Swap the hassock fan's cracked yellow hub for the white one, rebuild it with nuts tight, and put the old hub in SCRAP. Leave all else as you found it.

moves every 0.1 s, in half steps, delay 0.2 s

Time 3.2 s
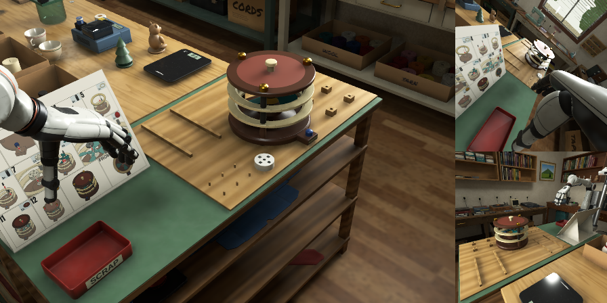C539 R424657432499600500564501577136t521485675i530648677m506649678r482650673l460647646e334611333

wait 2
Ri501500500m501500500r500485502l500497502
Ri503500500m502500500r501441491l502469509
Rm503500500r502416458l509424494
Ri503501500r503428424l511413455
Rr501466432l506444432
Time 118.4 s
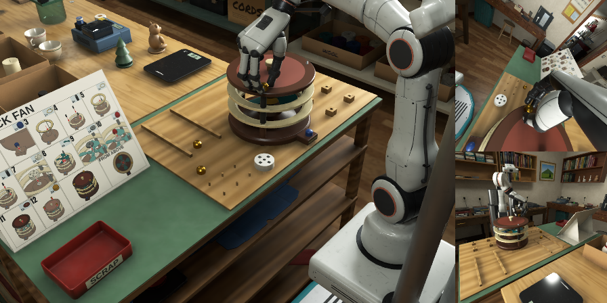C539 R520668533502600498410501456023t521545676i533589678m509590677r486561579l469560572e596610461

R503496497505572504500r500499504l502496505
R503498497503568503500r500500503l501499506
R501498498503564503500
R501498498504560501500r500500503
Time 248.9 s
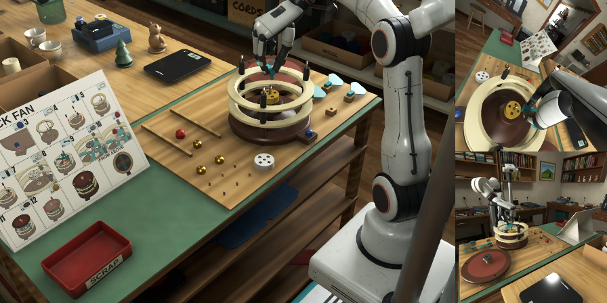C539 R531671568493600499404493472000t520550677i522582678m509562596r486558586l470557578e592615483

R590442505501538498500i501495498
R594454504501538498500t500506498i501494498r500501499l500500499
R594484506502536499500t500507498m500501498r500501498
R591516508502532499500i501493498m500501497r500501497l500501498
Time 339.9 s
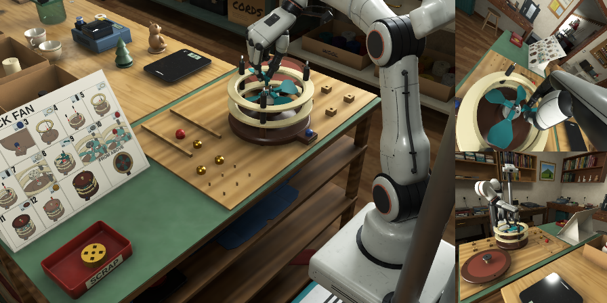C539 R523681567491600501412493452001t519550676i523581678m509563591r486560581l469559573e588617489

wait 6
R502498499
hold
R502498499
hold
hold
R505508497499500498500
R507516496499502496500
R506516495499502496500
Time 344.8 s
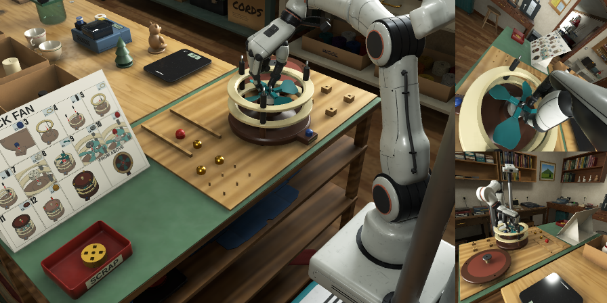C539 R524689567494600501412495453008t520545677i522587678m509561594r486559584l469557576e588617489

R502496499m500502505l501498504
R502476499i499500500m500500503r500500503
R502452501500502500500t500498500i499502500m499500503r500501502l501501502
R506434516500518500500t500492500i500508500m499501503r500501502l501501502
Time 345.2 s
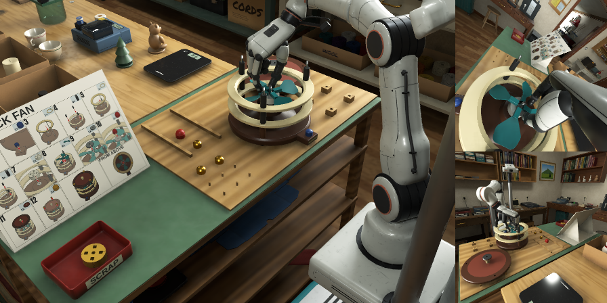C539 R524688567494600500412495453009t521544676i522588678m509561602r486555590l470554582e588617489

R508424536500536500500t500487500i500513500r500501502
R514420554500552500500t500484500i500517500r500501502l500501502
R518424568501560498500t500488500
R521436579501564498500i499506500l500500501
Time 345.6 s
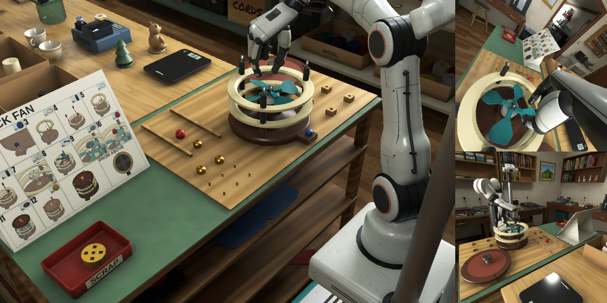C539 R525673572495600501405495470024t521535677i522598678m509562606r486557593l470555584e589617488

R521454585502566501500
R523474592502566501500
R524486597502566499500
R524510598504564499500
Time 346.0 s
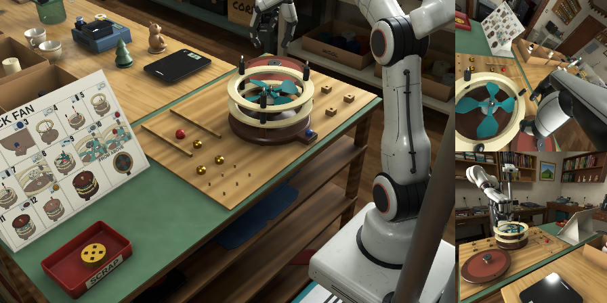C539 R530661590497600501402497519037t521526677i521607678m508562606r486557594l470555585e590618491

R524528598504562499500
R522544588504562499500
R518552576504564499500
R515558563504564499500
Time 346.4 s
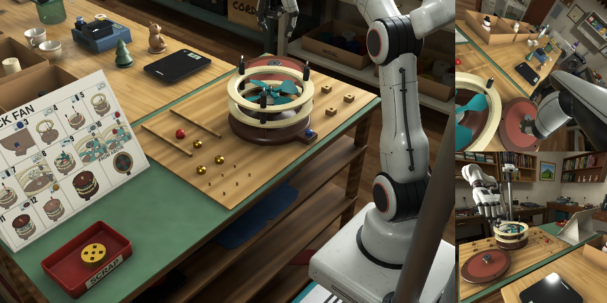C539 R535665612499600500422499563038t521526677i521607678m508562606r486557594l470555585e589621497

R512566558502564499500
R511566549502556499500
R508556538504544499500
R505540524504530499500
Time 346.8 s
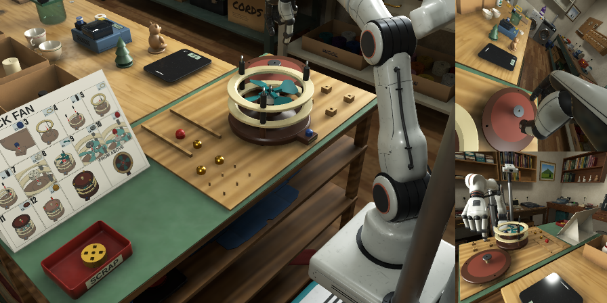C539 R538678626499600498460501592038t521526677i521607678m508562606r486557594l470555585e586623500

R502522513504516499500
R501512504503508497500
hold
R501500498
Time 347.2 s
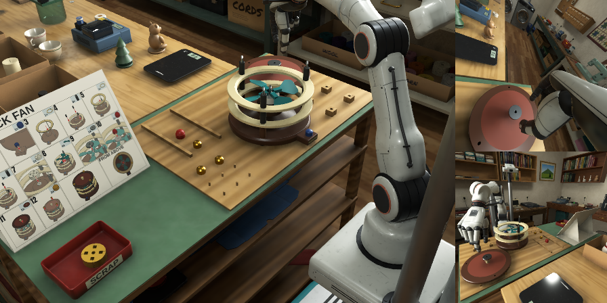C539 R539686631499600500479500598038t521526677i521607678m508562606r486557594l470555585e584624501

hold
hold
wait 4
R492512498
R487526496
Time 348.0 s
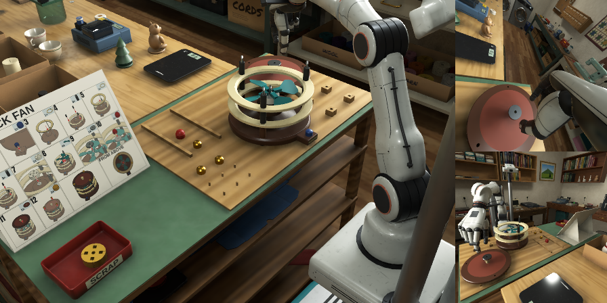C539 R539687631500600500480500598038t521526677i521607678m508562606r486557594l470555585e584624501

R483540495
R487542496
R490542497
R497538497
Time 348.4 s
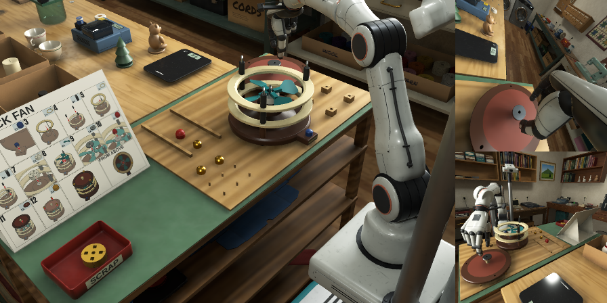C539 R536693631500600500480500598038t521526677i521607678m508562606r486557594l470555585e583625502

R501530498
R501524498
R501514498
R501506498
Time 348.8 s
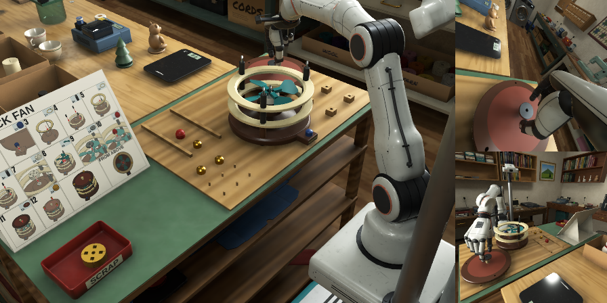C539 R535701631500600500480500598038t521526677i521607678m508562606r486557594l470555585e582625502

R501500498
hold
R501498498499500502500
Rt500505500i500498500
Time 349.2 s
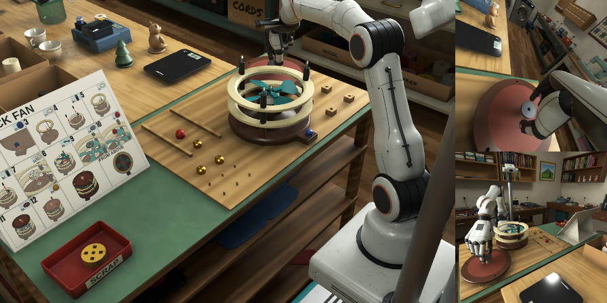C539 R535703631500600500480500598038t521526677i521607678m508562606r486557594l470555585e582625502

Rt500507500i500492500
Ri500490500
Rt500505500i500496500
Rt500504500i500495500
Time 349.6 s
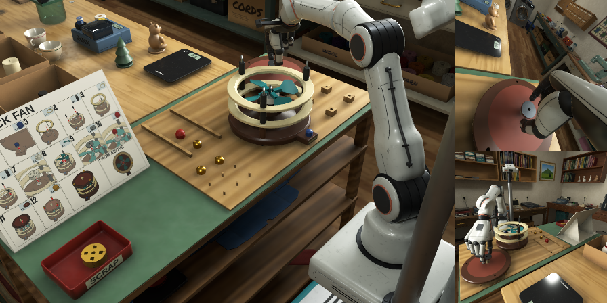C539 R535703630500600500480500598031t521531677i521603678m508562605r486557594l470555585e582625502

Rt500499500i500499500
Rt500503499i500495499m500500498r500500498l500500498
Rt501507498i501492498m500499495r500500496l501500496
Rt501508498i501491498r500500496
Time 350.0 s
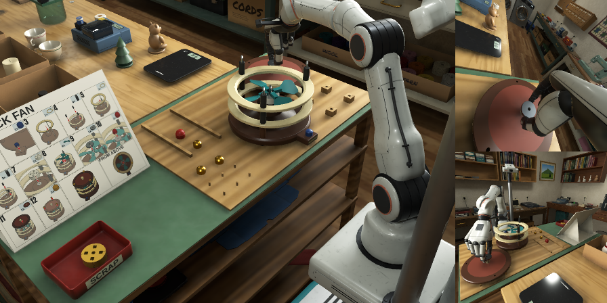C539 R535703631500600500480500598026t521533677i522599678m508562605r486557594l470555585e582625502

Rt501507499m500500495r500500496l501501496
Rm500500495r500500496l501501496
Rr500500496
Ri500493499m500500496r499501496l500501497
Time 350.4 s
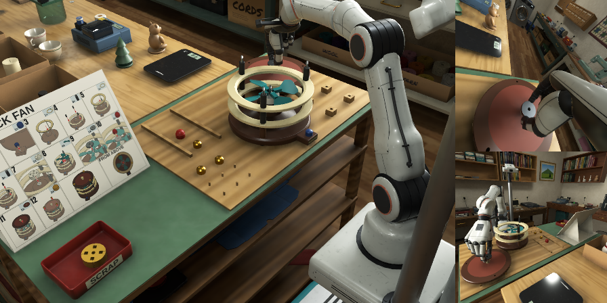C539 R535703631500600500480500598023t521535676i522597677m509562599r486557589l470556580e582625502

R501496498t501507499m500500496r499501496l500501497
R501484498
R501468496500502500500t501508499i501492499m500500496r500501496l500501497
R501450484500504500500
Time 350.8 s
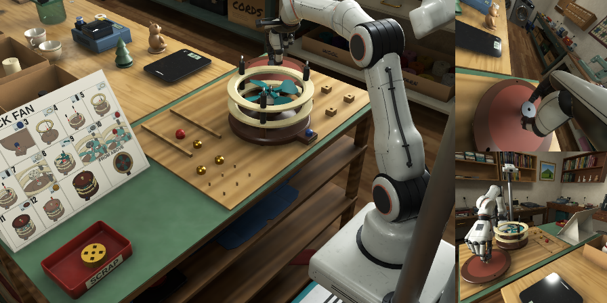C539 R535703630500600500480500598023t521535676i522597678m509562594r486558584l470557576e582625502

R499440466500506500500m500501497l500501498
R498430443501510498500m500502498r500502498l500501498
R497430424501516498500
R499432416500518500500
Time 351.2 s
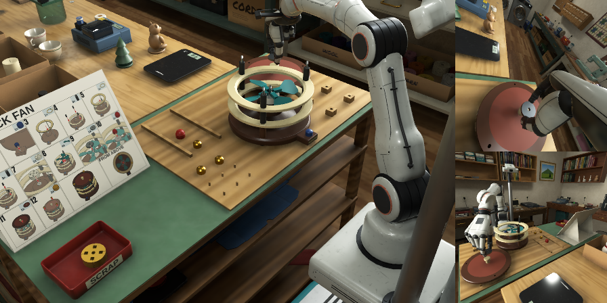C539 R535692626499600500484500599023t521535676i522597678m509562590r486558581l469558573e584621495

R498434412498516499500r499502499
R497440410496516499500
R496448405496518499500
R498460399497518497500
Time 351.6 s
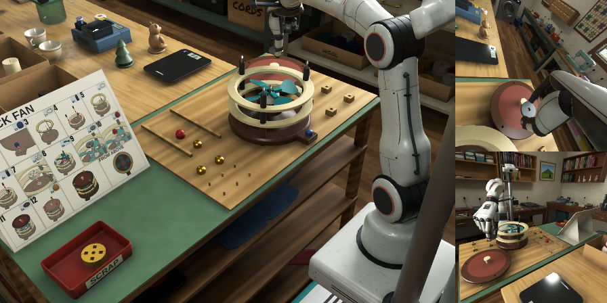C539 R534678608499600501496498600024t521535676i522597678m509564589r486561579l469559572e588614479

R497470397497518497500
R497480395496518499500
R498490393496518499500
R498506393496520499500
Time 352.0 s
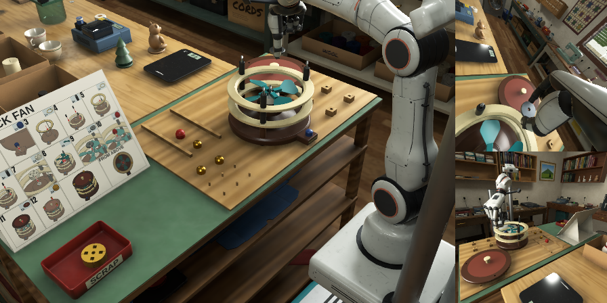C539 R533670586499600502511498599024t521535676i522597678m509564589r486561579l469559572e594610463

R496516399496520499500
R496530422496516499500
R497538447496512499500
R500534473494506498500
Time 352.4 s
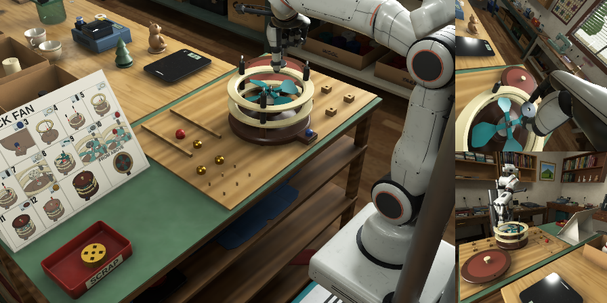C539 R533671564499600502525498597024t521535676i522597678m509564589r486561579l469559572e601610453

R500520492496502499500
R500510500496502499500
R502504501
hold
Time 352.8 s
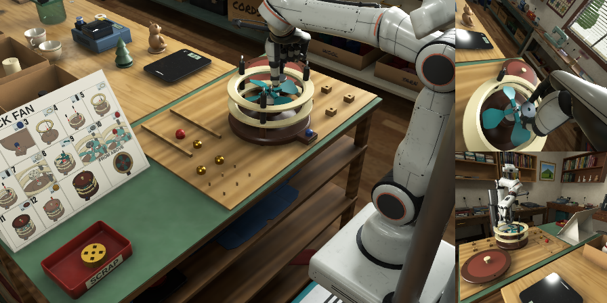C539 R532677559499600501530499596024t521535676i522597678m509564589r486561579l469559572e602610453

R502500499
hold
hold
hold
hold
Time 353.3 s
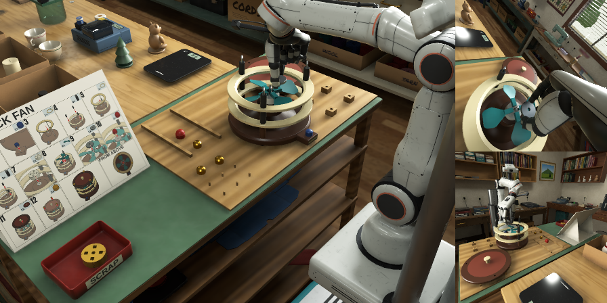C539 R532678559500600500530500595024t521535676i522597678m509564589r486561579l469559572e602610453

hold
R489502503
R479506507
R474508509
R477508508
R486508504
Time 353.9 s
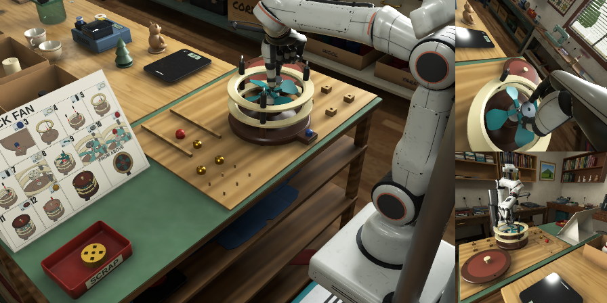C539 R528679560500600500530500595024t521535676i522597678m509564589r486561579l469559572e599610456

R495508503
hold
R500502500
hold
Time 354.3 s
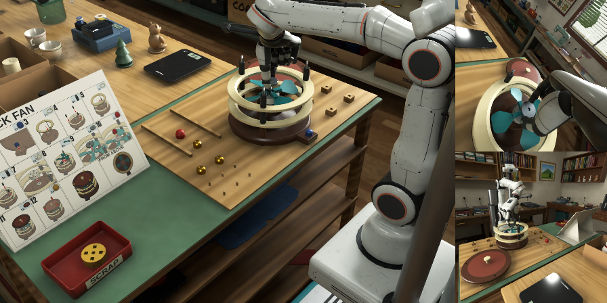C539 R526681561500600500530500595024t521535676i522597678m509564589r486561579l469559572e597610457

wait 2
R502500501
R502504501
R504508501t500508498i501492498
R504506501
R504504501
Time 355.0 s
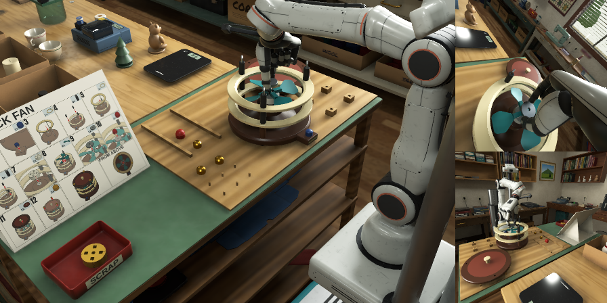C539 R526682561500600500530500595024t521535676i522597678m509564589r486561579l469559572e597610457

R504504501
R504506501
R502506501
R502506501
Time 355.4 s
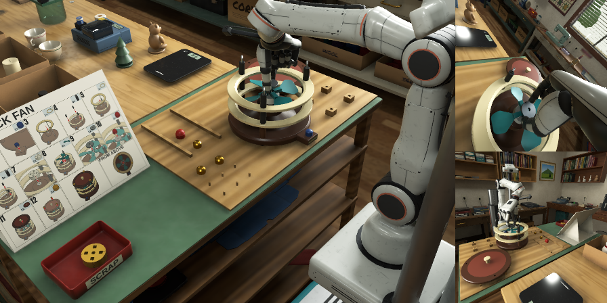C539 R527683561500600500530500595024t521535676i522596678m509564589r486561579l469559572e597610457

R500506500
R501508498
R501508498
R502508501
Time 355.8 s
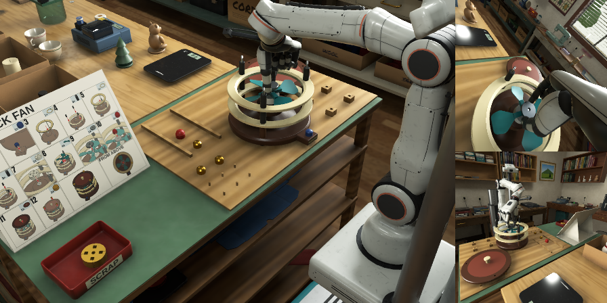C539 R527685561500600500530500595024t521535676i522596678m509564589r486561579l469559572e597610458

R502508501
R500510500
R501508498
R502506499
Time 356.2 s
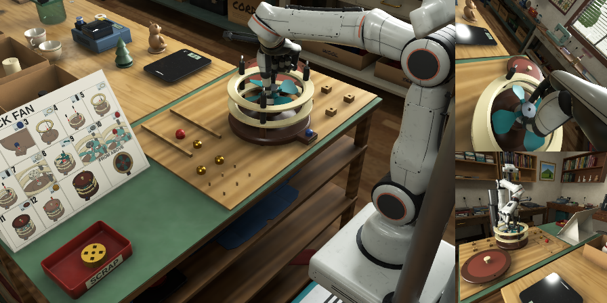C539 R527687561500600500530500595024t521535676i522596678m509564589r486561579l469559572e597610458

R502502499
R500498500
hold
hold
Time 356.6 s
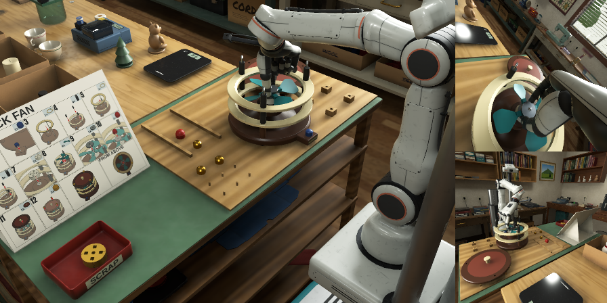C539 R527688561500600500530500595024t521535676i522596678m509564589r486561579l469559572e597610458

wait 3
Rt501504499i500496499
Rt500501500i500499500
R502498499t500499500i500501500
Rt500498500i500502500
Rt500498500i500502500
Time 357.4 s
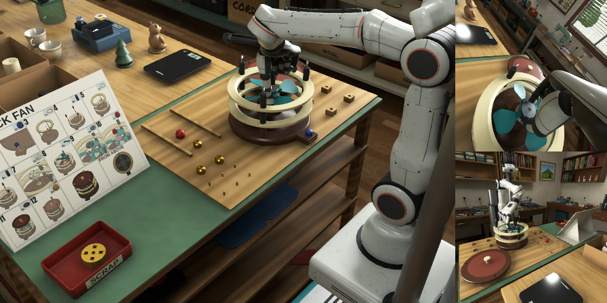C539 R527688561500600500530500595025t520534676i522597678m509564589r486561579l469559572e597610458

Rt500497500i500503500
Rt500496500i500506500m500499506r500498505l501498505
Rt501496500m500498510l500498504
Rm500497511r500497510l501497508
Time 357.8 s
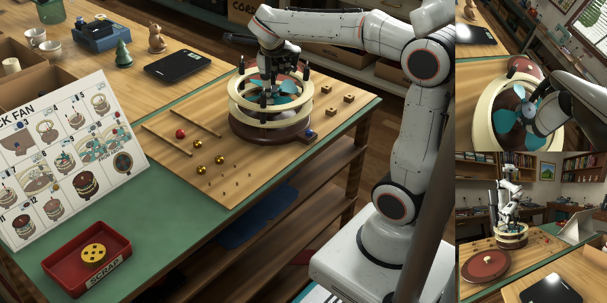C539 R527688561500600500530500595029t520531676i522600678m509564589r486561579l469559572e597610458

Rm500500509l501499504
Rm500501506r500500505
Rm500501504r500500503l501500502
R502486501r500500503l500500502
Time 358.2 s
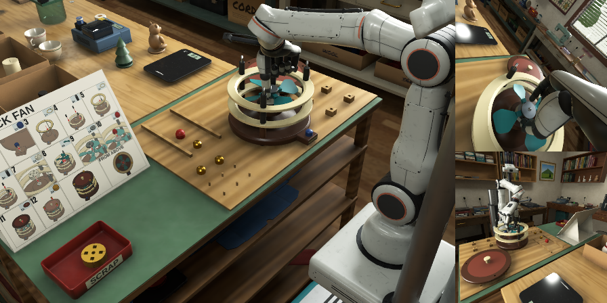C539 R527688561500600500530500595034t521528676i522605678m509561602r486558589l469556580e597610458

R502462501r500500503l500500502
R502440499m500500501r500500502l500500503
R501428498r500499502
R500420500
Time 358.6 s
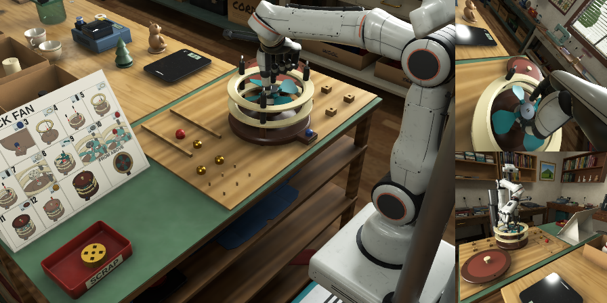C539 R527682561500600500530500595034t521528676i522605678m509562605r486558592l469556582e597610457

R500414500
R502432499
R502466499
hold
